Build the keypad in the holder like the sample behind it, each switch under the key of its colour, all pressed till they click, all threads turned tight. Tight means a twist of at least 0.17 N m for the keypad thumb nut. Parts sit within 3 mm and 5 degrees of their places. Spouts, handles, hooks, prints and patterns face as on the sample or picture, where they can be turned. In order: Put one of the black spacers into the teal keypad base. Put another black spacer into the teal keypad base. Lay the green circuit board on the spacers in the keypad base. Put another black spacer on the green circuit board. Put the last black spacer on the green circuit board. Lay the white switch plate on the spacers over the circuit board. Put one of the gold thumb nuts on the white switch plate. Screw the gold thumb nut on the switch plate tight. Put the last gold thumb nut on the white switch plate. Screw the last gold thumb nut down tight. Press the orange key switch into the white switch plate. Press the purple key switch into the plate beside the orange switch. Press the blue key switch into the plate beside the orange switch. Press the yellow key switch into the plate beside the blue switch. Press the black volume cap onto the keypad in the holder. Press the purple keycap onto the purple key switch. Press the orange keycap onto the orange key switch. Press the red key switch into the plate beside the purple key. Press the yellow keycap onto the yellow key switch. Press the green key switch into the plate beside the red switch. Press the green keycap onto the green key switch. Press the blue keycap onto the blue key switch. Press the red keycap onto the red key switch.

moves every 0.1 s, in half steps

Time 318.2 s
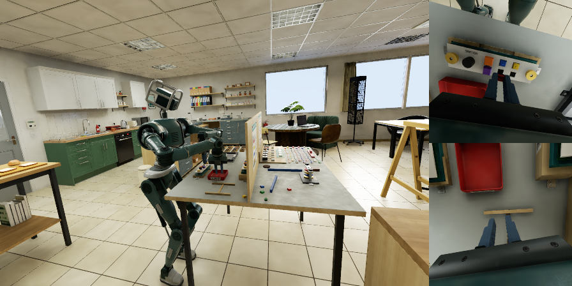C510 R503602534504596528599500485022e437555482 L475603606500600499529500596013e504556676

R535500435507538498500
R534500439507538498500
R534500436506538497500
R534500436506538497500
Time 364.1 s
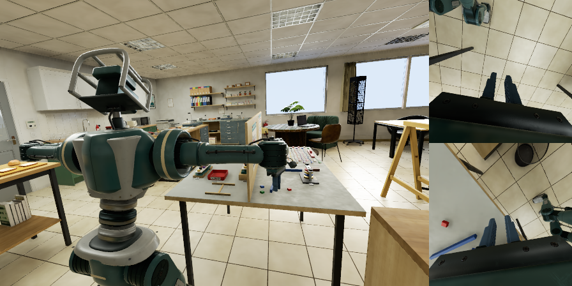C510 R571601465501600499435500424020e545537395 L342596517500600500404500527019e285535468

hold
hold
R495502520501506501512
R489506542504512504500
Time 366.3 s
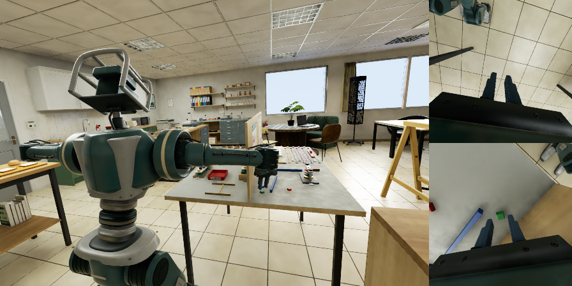C510 R562616500491598516412500452032e546547420 L342596517500600500404500527019e285535468

R497534506
R496528504
R497516503
hold
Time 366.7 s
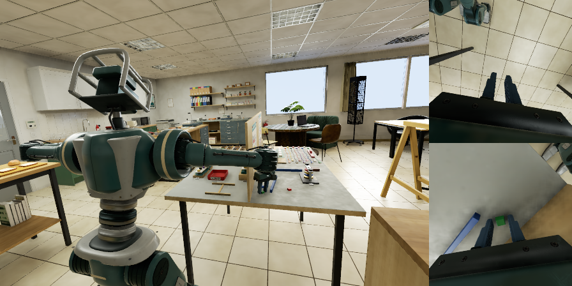C510 R561622501491598516412500452032e546549422 L342596517500600500404500527019e285535468

hold
hold
R500500500500500500468
hold
hold
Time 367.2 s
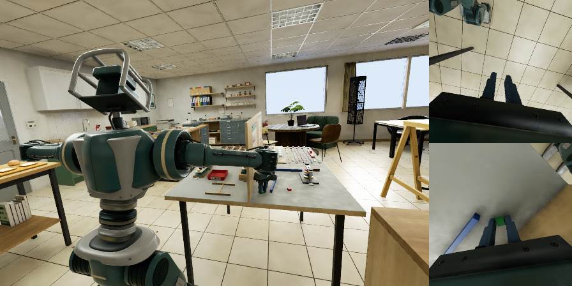C510 R561622501491598516412500452018e546549422 L342596517500600500404500527019e285535468

hold
hold
hold
R501486501
R503464500
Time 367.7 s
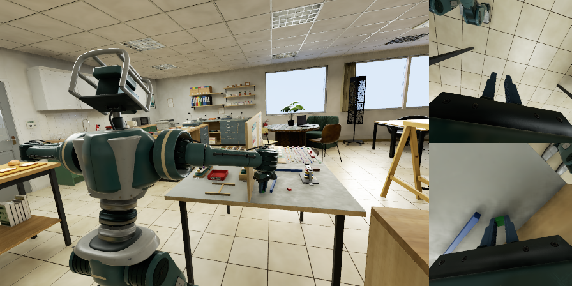C510 R562620501491598516412500452018e546549422 L342596517500600500404500527019e285535468

R508442497
R517428494
R527426492
R532438492
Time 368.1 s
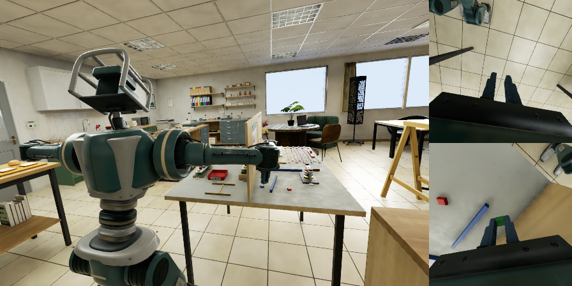C510 R565607500491598516412500452018e546545420 L342596517500600500404500527019e285535468

R525460493
hold
R503496500
hold
hold
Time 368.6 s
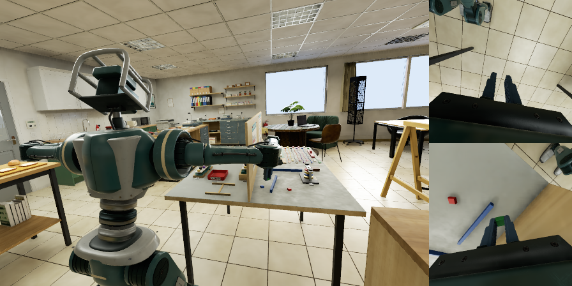C510 R568602499491598516412500452018e547544420 L342596517500600500404500527019e285535468

B497502496
B488507485
B476515470
B463523455
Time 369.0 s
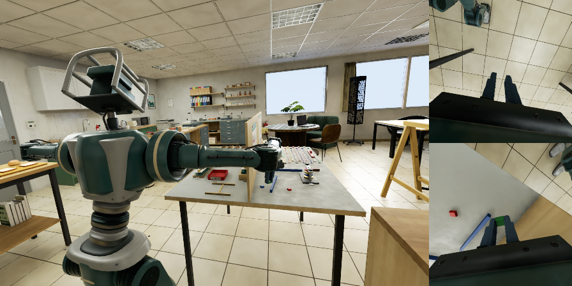C510 R568602489491598516410499456018e543544411 L343596516500600500405500531019e283535469

B454530443
R499498499 B450533437
B449534435
B452531439
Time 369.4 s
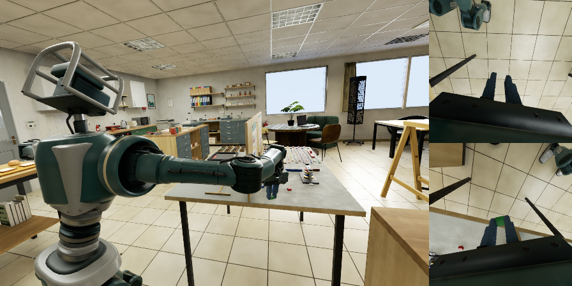C510 R557602440495598518403500474018e521544374 L342596511500600500413500549019e275535476

B459527447
B469520461
B481512476
B492505493
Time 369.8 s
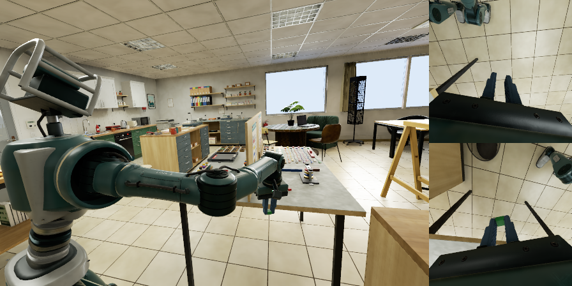C510 R547602416497598518401500484018e501544350 L340596508500600500418500558019e271535481

B497506511
B494512530
B487520547
B482526559
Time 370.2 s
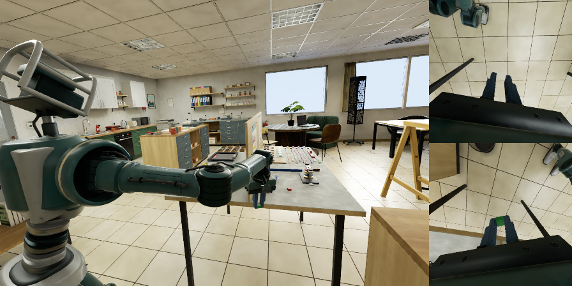C510 R541602430495598518403499477018e499544360 L328596506500600500414500551019e259535474

B479529566
B479529567
B481527561
B485523551
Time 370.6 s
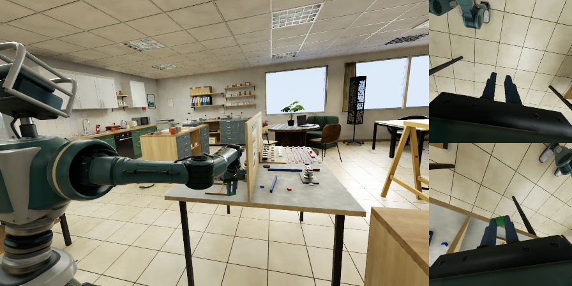C510 R513602463492598516410500457018e488544384 L288596494500600500405500533019e231535451

B490516536
B496507518
B504500508
B514495510
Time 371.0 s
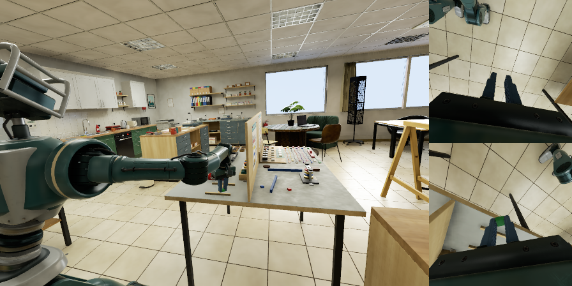C510 R506602472491598516412500452018e484544393 L280596490501600500404500527019e223535441

B526493520
B538491530
B549490539
B557489546
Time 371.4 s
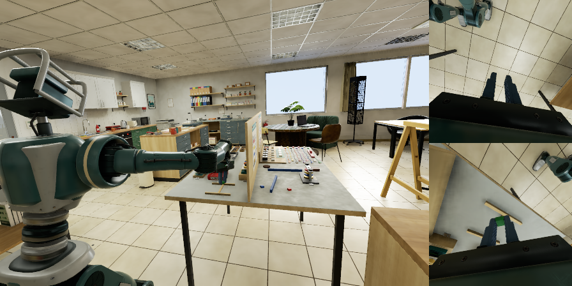C510 R506602496490598515416500446018e491544416 L280596497500600500402500520019e227535444

B562488551
B566487554
B566487554
B564487552
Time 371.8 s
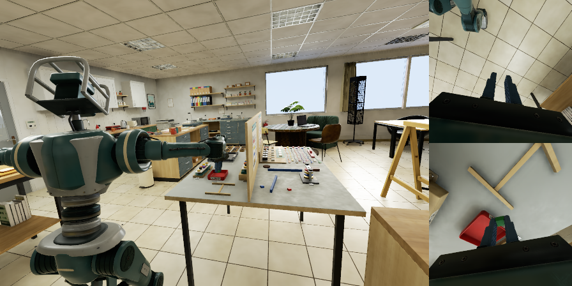C510 R500602550487598513427499432018e498544462 L277596512500600500400500503019e232535450

B561488549
B555489544
B547491538
B536492530
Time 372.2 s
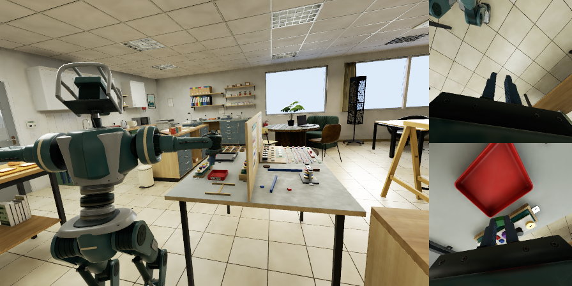C510 R489602587486598511436499424018e498544503 L272596522500600500400500490019e236535455

B524494521
B512497511
hold
hold
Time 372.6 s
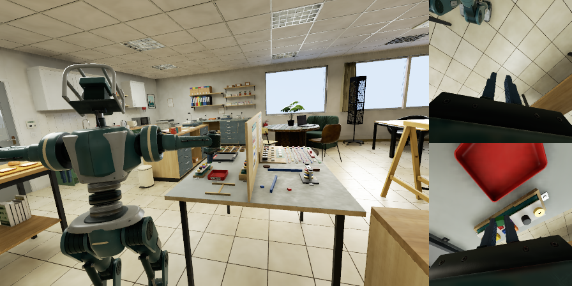C510 R486602595486598511438500422018e497544515 L271596524500600500401500488019e237535457

hold
hold
hold
hold
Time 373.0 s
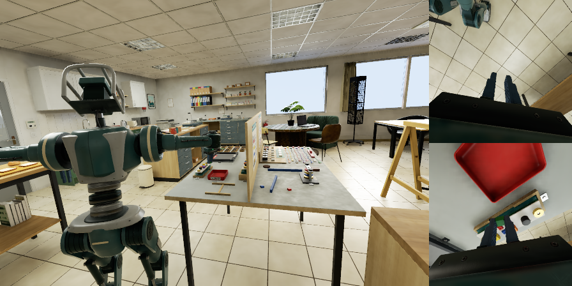C510 R486602595486598511438500422018e497544514 L271596524500600500401500488019e237535456

R499500504500498500500
R491504524500486500500
R482506546500474500500
R474508561500466500500
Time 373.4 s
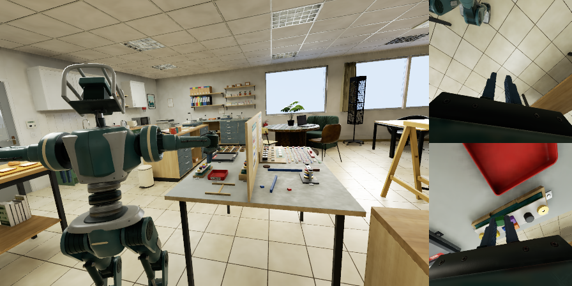C510 R484603601484598509448499415018e493546520 L271596524500600500401500488019e237535456

R476508565500462500500
R477508563501464499500
R478510556501468499500
R487506535501480499500
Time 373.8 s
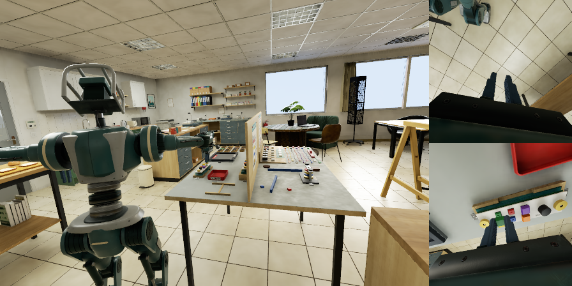C510 R479605614482598505470499404018e480547535 L271596524500600500401500488019e237535457

R496502513500492500500
hold
hold
hold
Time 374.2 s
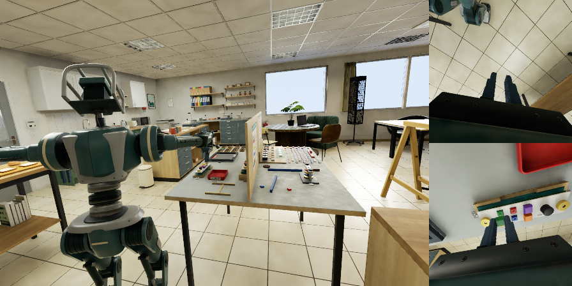C510 R479605614482598504472499404018e477547538 L271596524500600500401500488019e237535457

R500510500
R499518499
R499522499
R500518500
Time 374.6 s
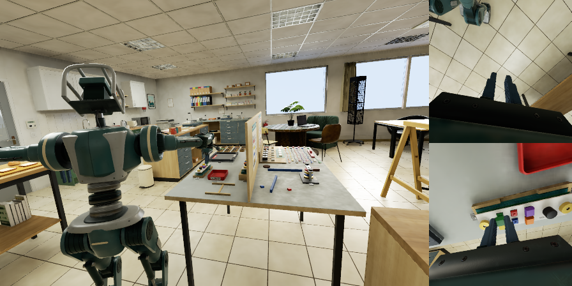C510 R479608614482598504472499404018e477548538 L271596524500600500401500488019e237535457

R500516500
R500512500
hold
R500502500
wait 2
R500508500
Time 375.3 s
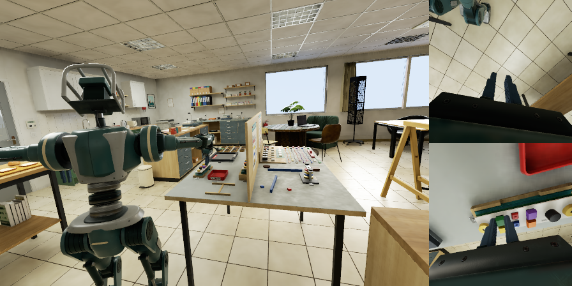C510 R479610614482598504472499404018e477549538 L271596524500600500401500488019e237535457

R500514500
R500522500
R500528500499500499500
R500528500
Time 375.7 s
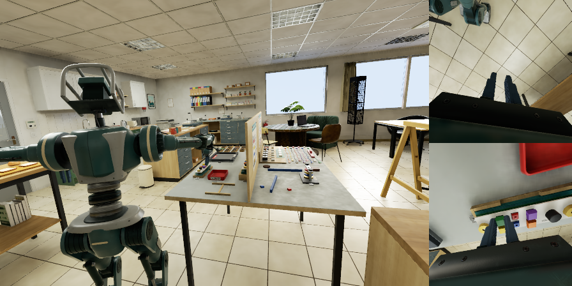C510 R479611614482598505472500404018e476549538 L271596523500600500401500488019e237535457

hold
R500514500
R500504500
R500502500
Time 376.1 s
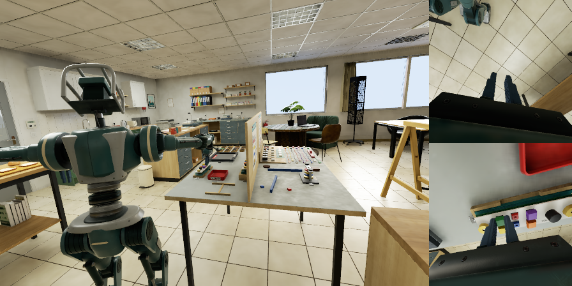C510 R479611614483598504472499404018e477549538 L271596524500600500401500488019e237535457

hold
hold
R499502501500500500510
R499502501500500500504
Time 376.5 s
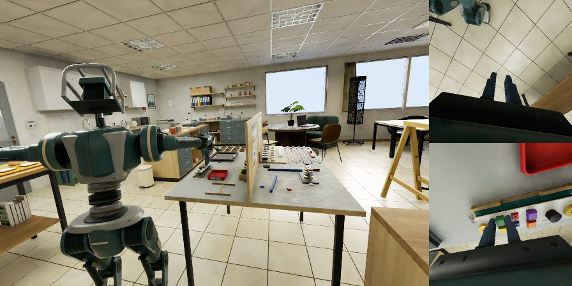C510 R479611614483598504472499404026e477549538 L271596524500600500401500488019e237535457

R500498500
R500486500
R501474496501502499500
R498462476498514496500
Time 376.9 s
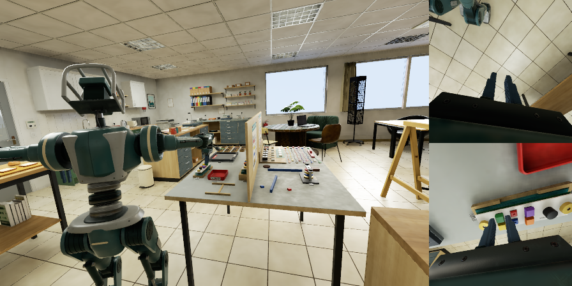C510 R479607613484599505470500405022e478548537 L271596524500600500401500488019e237535456

R496458448497526492500
R492468420495534490500
R490484399495536490500
R488494389493538490500
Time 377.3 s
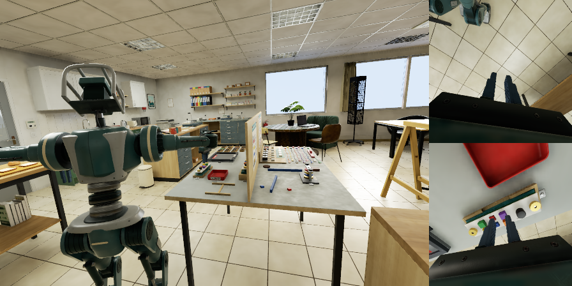C510 R477602599491599505451500413022e492545522 L271596524500600500401500488019e237535457

R487494387493538490500
R487496387491540492500
R487496387491540492500
R488496389488538492500
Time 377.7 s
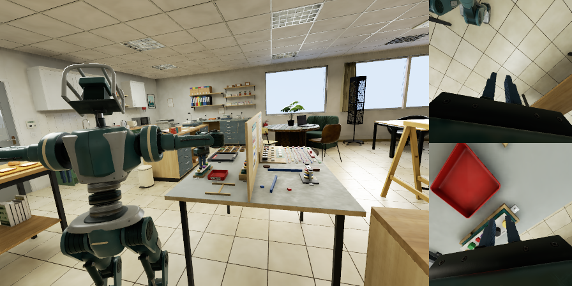C510 R474600573500600501427501432022e501541505 L271596524500600500401500488019e237535457

R487494390488538492500
R487494387487538493500
R488494389488538495500
R488494389488540495500
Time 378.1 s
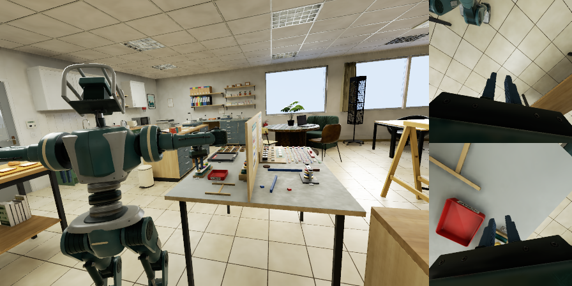C510 R471598550504600493411501454022e505536490 L271596524500600500401500488019e237535457

R487496390488540495500
R487496390487538496500e504482430
R488494394486536498500e500478429
R489494408487532499500e496480439
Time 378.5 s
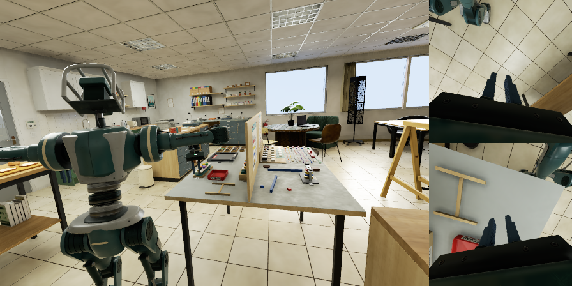C510 R468597528504599484402501480022e506532475 L271596524500600500401500488019e237535457

R491496424490526499500e494480448
R494498456494516500500e496492466
R499498483e497496489
R501500499
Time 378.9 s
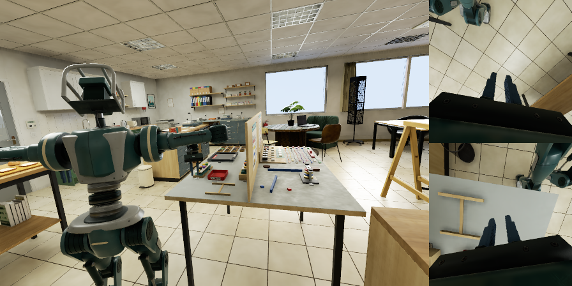C510 R467596520502598481401500489022e505529468 L271596524500600500401500488019e237535457

hold
hold
hold
B498499500
B493497500
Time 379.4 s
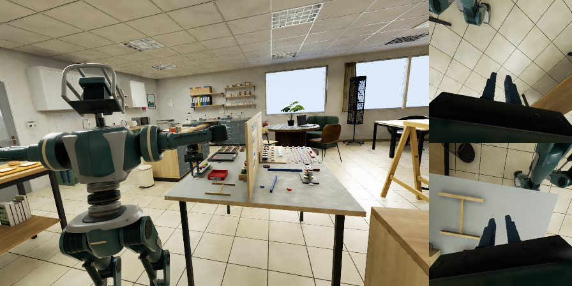C510 R467597520502598480401500489022e505529468 L271596524500600500401500488019e237535456

B485493501
B477489502
B469485503
B462482504
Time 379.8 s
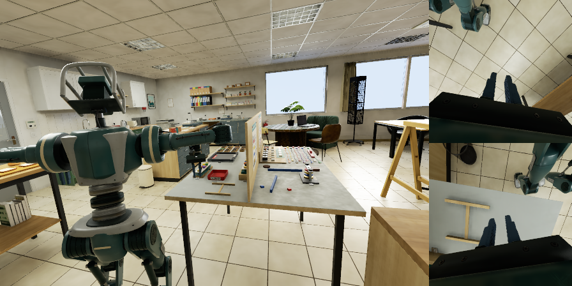C510 R472597512502598480401500489022e510529460 L276596515500600500401500487019e243535447

B456479504
B449476505
B444473505
B440471506
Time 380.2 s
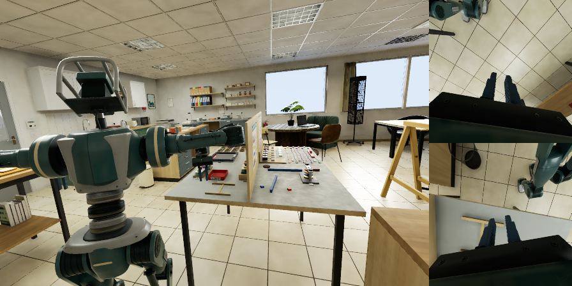C510 R481597497503598480401500488022e522529443 L285596498500600500401500486019e255535426

B438470506
B436469506
B435469506
B435469506
